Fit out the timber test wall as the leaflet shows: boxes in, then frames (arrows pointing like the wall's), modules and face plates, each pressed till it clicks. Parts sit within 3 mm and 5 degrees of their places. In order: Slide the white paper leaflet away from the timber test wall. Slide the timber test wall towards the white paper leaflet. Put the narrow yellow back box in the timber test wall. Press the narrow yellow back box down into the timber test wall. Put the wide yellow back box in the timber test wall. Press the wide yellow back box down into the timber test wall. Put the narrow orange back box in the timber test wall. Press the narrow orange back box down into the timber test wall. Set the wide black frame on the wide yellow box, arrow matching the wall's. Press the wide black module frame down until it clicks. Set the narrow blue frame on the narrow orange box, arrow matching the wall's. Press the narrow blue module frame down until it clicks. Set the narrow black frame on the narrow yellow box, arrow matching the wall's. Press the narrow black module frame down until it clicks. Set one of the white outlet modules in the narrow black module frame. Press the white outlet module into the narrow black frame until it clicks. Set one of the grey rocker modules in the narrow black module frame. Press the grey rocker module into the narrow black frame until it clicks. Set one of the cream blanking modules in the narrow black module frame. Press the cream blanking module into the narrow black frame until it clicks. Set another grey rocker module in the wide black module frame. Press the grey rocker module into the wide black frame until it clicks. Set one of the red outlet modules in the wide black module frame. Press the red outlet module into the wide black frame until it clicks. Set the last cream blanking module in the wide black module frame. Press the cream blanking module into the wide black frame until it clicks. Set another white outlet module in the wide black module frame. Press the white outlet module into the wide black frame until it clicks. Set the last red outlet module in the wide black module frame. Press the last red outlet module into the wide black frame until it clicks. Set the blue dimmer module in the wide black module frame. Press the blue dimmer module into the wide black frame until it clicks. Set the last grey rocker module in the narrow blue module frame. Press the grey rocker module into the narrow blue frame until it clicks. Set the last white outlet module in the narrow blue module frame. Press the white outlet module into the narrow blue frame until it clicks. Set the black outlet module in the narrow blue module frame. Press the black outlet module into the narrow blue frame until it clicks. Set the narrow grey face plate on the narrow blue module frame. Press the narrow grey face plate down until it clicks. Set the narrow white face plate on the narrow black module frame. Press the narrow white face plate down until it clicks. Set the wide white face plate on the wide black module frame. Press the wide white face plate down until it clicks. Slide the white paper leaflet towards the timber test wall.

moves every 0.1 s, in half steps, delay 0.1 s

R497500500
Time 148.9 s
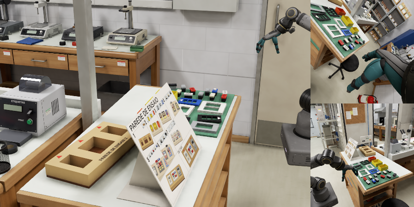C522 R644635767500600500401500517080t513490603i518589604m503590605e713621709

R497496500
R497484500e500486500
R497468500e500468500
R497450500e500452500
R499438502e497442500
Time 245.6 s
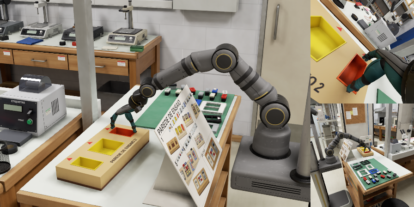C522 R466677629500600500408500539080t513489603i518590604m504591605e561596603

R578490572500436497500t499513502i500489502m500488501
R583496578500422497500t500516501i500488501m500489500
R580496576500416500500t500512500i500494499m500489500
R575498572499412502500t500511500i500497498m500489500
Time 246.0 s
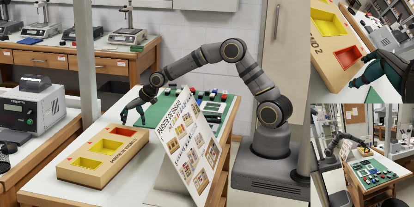C522 R479675640502600500400502504061t513503605i517576607m503577606e575595624

R571500571497412503500t500510500i500494499m500488500
R572506570497412500500t500505500i500490500m500495500
R572514570497412500500t500504500i500490500m500495500
R572520570498412499500t500503500i500496500
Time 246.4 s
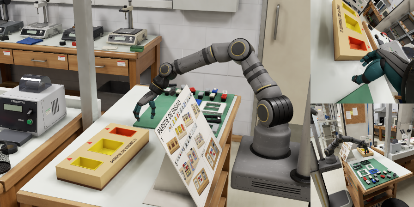C522 R490675650500600500407501463043t513512605i517570606m503566606e581601636

R572524570498412499500i500498499m500497499
R577526573498414499500t501515497i500490498m500494498
R580528573498416499500t500501500i500498500m500500499
R577526570498428499500t500497500m500502500
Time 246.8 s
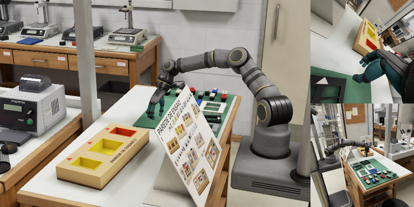C522 R501678661500600500436500424032t513518604i517563605m503562605e582613645

R570524563500440497500m500503501
R554520547501458498500
R540518533501472498500
R525512520501484498500
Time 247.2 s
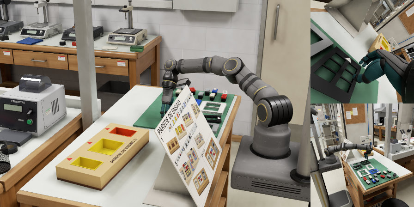C522 R513681672500600500467500406035t513515604i517563605m503564605e578624648

R514508514501490498500
hold
hold
hold
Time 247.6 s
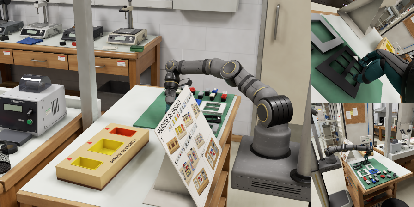C522 R516683674500600500474500403036t513515604i517563605m503564605e577626648

R500500500
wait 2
R500508500
R498514499
R498524499498502499500
R498528499
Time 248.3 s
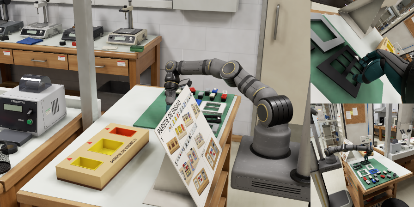C522 R516685675500600500475501403036t513515604i517563605m503564605e577627649

R500526500
R500520500t500503500i500497500m500497500
R500512500t500505500i500495500m500495500
R500508500t500505500i500495500m500495500
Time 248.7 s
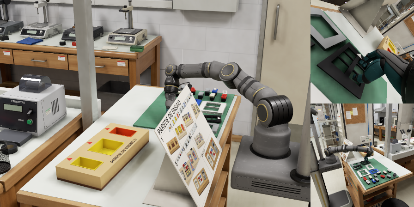C522 R516688674501600500474500404035t513515604i517562605m503563605e577629649

Rt500504500i500495500m500495500
Rt500504500i500498500m500495500
R500502500t500504500i501500500m500501500
Rt500501500i500498500m500499500
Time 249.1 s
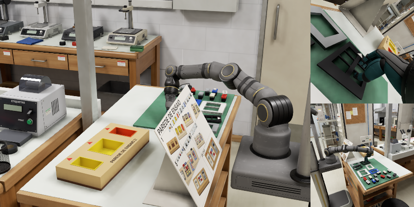C522 R516689674501600500474500404025t513520604i517558606m503558606e577629649

Rt500505499i500494499m500498499
Rt501508498i499491498m500496499
Rt501510498
R500500500t501511498i500491498m500495499
R500494500t501511497
R500488500i500492498
R500480500
R500474500
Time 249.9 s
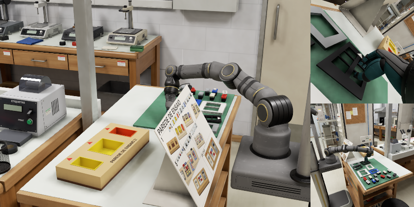C522 R516688674501600500474500404023t513521604i518556606m503557605e577629649

hold
hold
R500496500
hold
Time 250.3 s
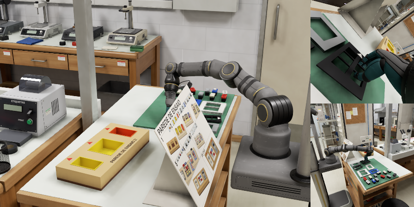C522 R516686674501600500474500404022t513521604i518556606m503557605e577628649

hold
R489488486500504500500
R474476471499512502500
R452462442499526502500
R431456420499542502500e524440489
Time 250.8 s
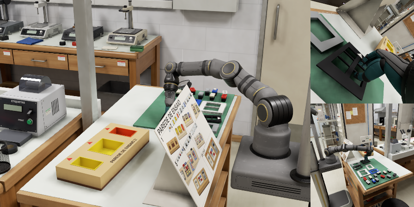C522 R514684672500600500471500404022t513521604i518556606m503557605e578624648

R416450400499558502500
R407448390497570503500
R405456386497580503500
R408468388496584505500
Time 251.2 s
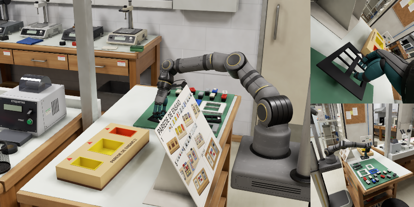C522 R503677659500600499447500415022t513521604i518556606m503557605e581615646

R411480391498586506500
R413488395498588506500
R413494395499588504500
R414496396501588506500
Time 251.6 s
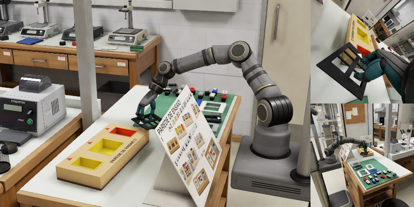C522 R486673639498600499411498454022t513521604i518556606m503557605e579600634

R413496395501586506500
R410494395502584507500
R405490389502582507500e421486337
R402488386502576507500e422510336
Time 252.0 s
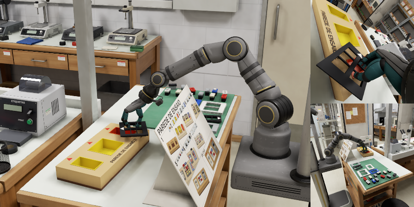C522 R474674625497600500400497494022t513521604i518556606m503557605e571594618

R408486394502564507500e432530359
R421490410503550505500e443540383
R442496435505534504500
R463504457505522504500
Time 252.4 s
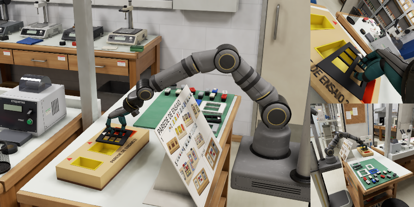C522 R459672608495600502405495531022t513521604i518556606m503557605e559597595

R478510477
R489510488502506501500
R494508495
hold
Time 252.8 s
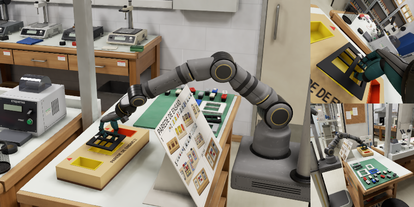C522 R454674602495600505409493540022t513521604i518556606m503557605e555601588

hold
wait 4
R502498504
hold
hold
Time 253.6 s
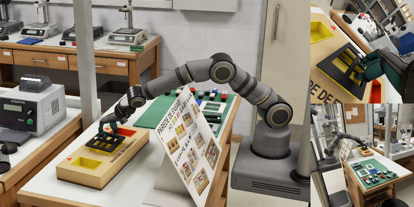C522 R453674602495600505409493541022t513521604i518556606m503557605e555602588

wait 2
R502502501
R502506504497500500500
R502510504
R500512503
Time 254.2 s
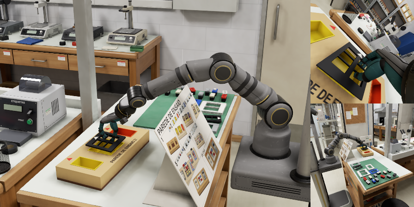C522 R454675602495600504409493541022t513521604i518556606m503557605e555602588

R502510501
R500508500
R501504498
R503502497
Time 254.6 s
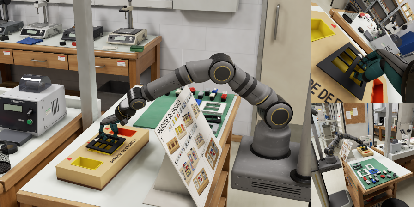C522 R454676602495600504409494541022t513521604i518556606m503557605e554602588

R504500495498500499500
R504502495497500497500
R501504498494500498500
R502506501493500496500
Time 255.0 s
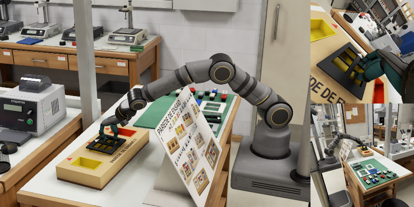C522 R454677602495600503409494541022t513521604i518556606m503557605e554602588

R499508504491500495500
R499508504
R499506504494500498500
hold
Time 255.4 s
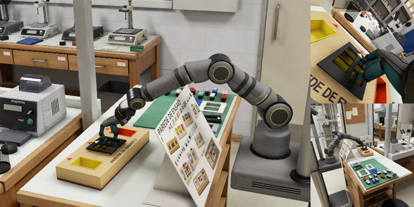C522 R454678602497600499409498541022t513521604i518556606m503557605e553603590

hold
hold
R500498503
R499496504
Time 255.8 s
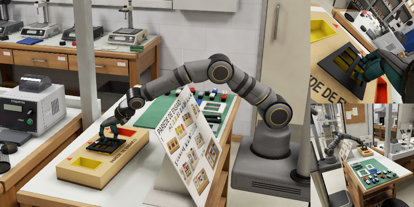C522 R454678602498600497409499541022t513521604i518556606m503557605e553603591

R498496506502500501500
R498496506503500503500
R499498504506500502500
R502500501507500504500
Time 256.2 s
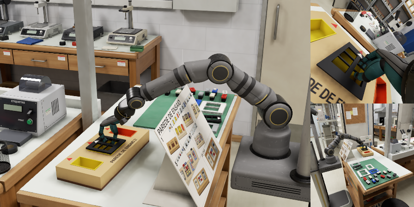C522 R454678602497600499409498541022t513521604i518556606m503557605e553603590

R502502501509500505500
R501502498509500505500
R501502498507500504500
R501502498506500502500
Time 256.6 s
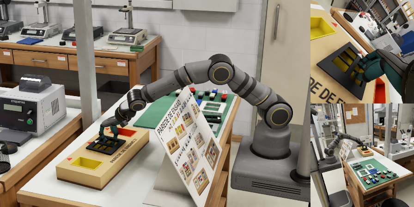C522 R454678602495600504409494541022t513521604i518556606m503557605e554603588

hold
hold
R502500501
hold
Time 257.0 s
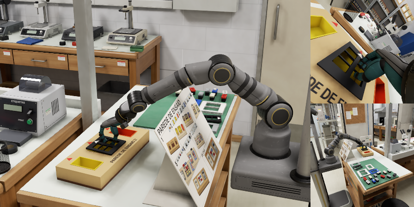C522 R454678602494600505409493541022t513521604i518556606m503557605e554603587

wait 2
Rt500505499i500496499m500498499
R502496501t500499500i500499500m500499500
Ri500501500m500501500
Rt500499500i500502500m500502500
Rt500498500i500502500m500503500
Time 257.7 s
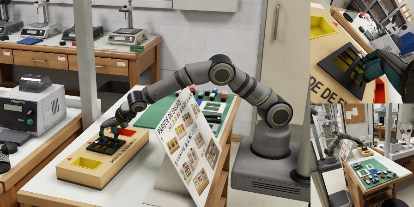C522 R454678602494600505409493541025t513520604i518557606m503557606e554603587

Rt500497500i500503500m500503500
R499492502
R500484503t500499500i500503500m500502500
R500480503
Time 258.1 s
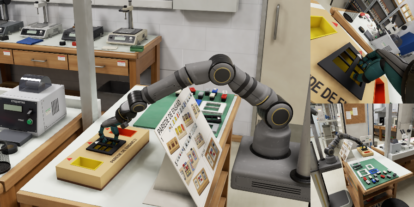C522 R454678602494600505409493541030t513517604i518560606m503561606e554602587

R500482503t500498500i500502499m500502499
R498488499t500493500i500507499m500507499
R498492496498500499500t500487500i500512500m500512500
R497496495t500484500i500516500m500516500
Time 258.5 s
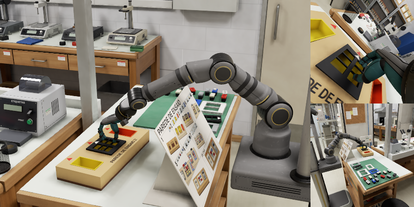C522 R454675602494600505409493541036t513515604i518564605m503564605e555602587

R498498493497500497500t500486500i500513500m500514500
R498500493497500497500
R496500492497500497500
R496500492498500496500
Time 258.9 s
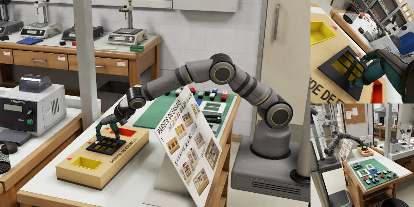C522 R453675601496600504409494541071t513498604i518581605m503581605e554602587

R496498492497500495500
R496498492
R496498492495500496500
R496500492
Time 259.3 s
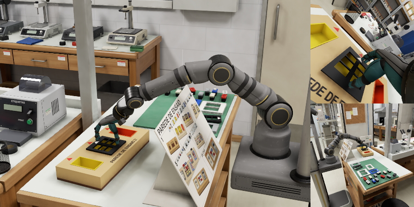C522 R453675599498600503409497541072t513497604i518581605m503582605e553603588

R497500495497500497500
R497500495497500497500
R498500496
R498506496
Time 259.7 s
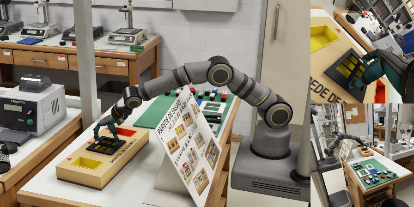C522 R452675598500600501409499541072t513497604i518581605m503582605e552605588

R500514500
R500522500
R502524501
R502524501
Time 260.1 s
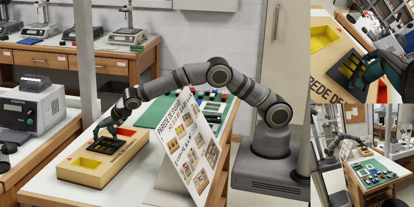C522 R452677597499600500409499541072t513497604i518581605m503582605e552605588

R502528501
R502530501m501500501
R502532501
hold
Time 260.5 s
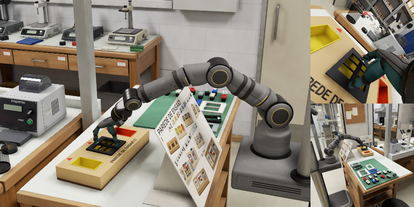C522 R452677597499600500409499541072t513496604i518581605m503581604e551606588

hold
Rt500502501m501501502
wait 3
R503512500t500499500i500503500m501505501
R505492504
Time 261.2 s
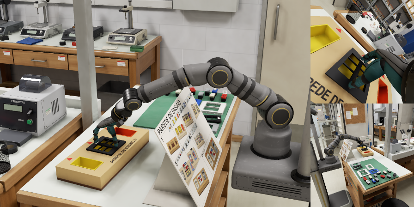C522 R452677597498600500409498541072t513496605i518581605m503581605e551606588

R513478516m501506501
R522468536t500501500i500496500m500498501
R542468568498498499500t500508500i500490500m499490500
R562480595t500511500i500488500m499490499
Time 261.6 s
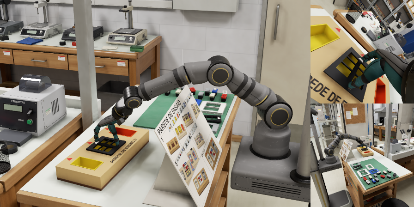C522 R454674600500600500409500541073t513497605i518581605m504583606e555601590

R577494620498498499500t500510499i500488500m500490499
R586502632500498500500t500509500i500489500m500488500
R591506639500498500500t500509500i500495500m500489500
R592508640500496500500t500504500i500496500m500495500
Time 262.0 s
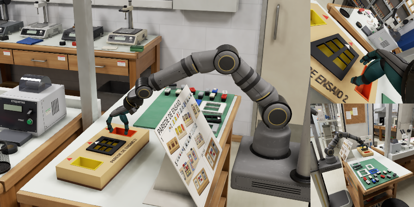C522 R466673618500600500408500540045t513509605i518566605m504568606e563593599

R594508641t500503500m500497500
R594508641t500505499i500495499m500497499
R591510642501498498500t501523494i499484496m500490497
R589510640501496498500t500502500i500498500m500499500
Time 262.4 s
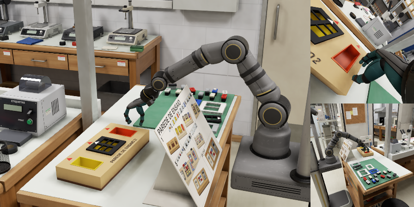C522 R479674638499600500408500538037t513514605i518563605m504564605e570590608

R591512642t500495501i500505501m500503501
R592512640500496500500
R594512641
R592512640500496500500
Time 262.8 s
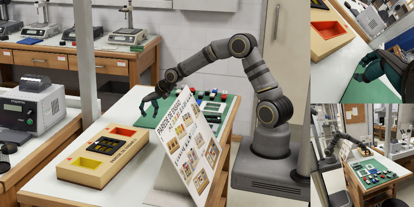C522 R494676660500600500407500537033t513517604i518562605m503563605e580590621

R591512642
R591514642498496499500
R591514642
R592514640500496500500
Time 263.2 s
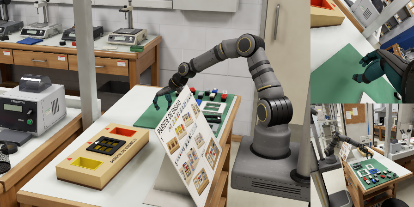C522 R509678683500600500406500535035t513515604i518563605m503564605e589595633

R592514640e549564566
R592512640
R591512639500498500500
R587512633
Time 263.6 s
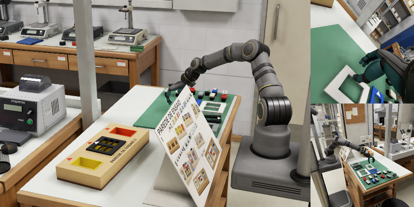C522 R524680705500600500406500533035t513515604i518563605m503564605e597605644

R579512619
R564512599
R545510571
R530508548
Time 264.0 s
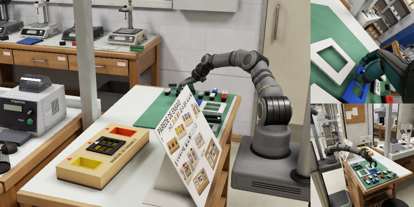C522 R539682727500600499405500532035t513515604i518563605m503564605e598622653

R520506529
R512504517
R505502509
hold
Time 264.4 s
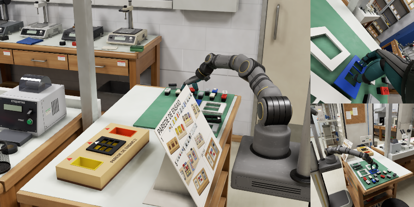C522 R542683732500600499405500532035t513515604i518563605m503564605e597626654

R499500502500498500500
hold
hold
hold
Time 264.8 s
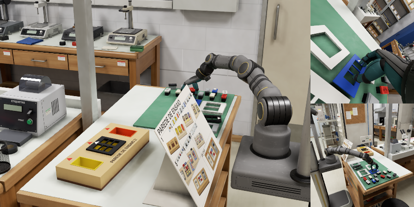C522 R542683732500600499405500531035t513515604i518563605m503564605e596628655

hold
hold
hold
R498498499
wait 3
R498506499
R498514499503502500500
R498524499
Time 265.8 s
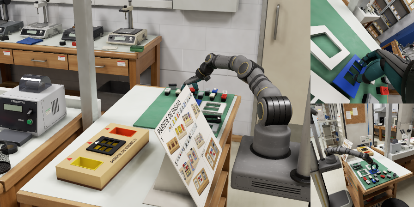C522 R542684732500600500405500531035t513515604i518563605m503564605e596628655

R501530498
R501526498
R500522500t500504500i500498500m500497500
R498514499t500506500i500495500m500495500
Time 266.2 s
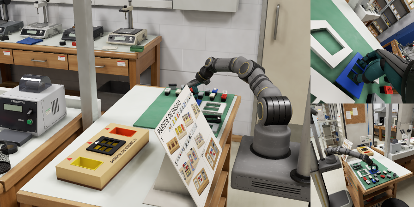C522 R542688732500600501405500532034t513516605i518563605m503563605e597628655

Rm500495500
R498504499t500505500i500495500m500495500
Rt500504500i500496500m500495500
Rt500501500i500499500m500499500
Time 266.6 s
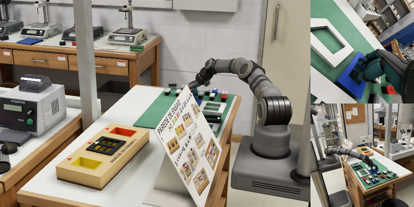C522 R542689732500600501405500532023t513522605i518558605m503558605e597629655

Rt500505499i500498499m500499499
Rt500509498i500495499m500498499
Rt501511497i500494499m500497499
hold
Rt501511497i499493498m500495499
R497494500
R498486499
R500478500
R500474500
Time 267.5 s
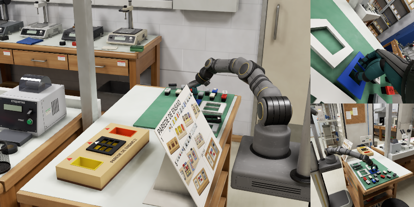C522 R542688732500600501405500532022t513522604i517557605m503557605e597628655

R500480500
hold
hold
hold
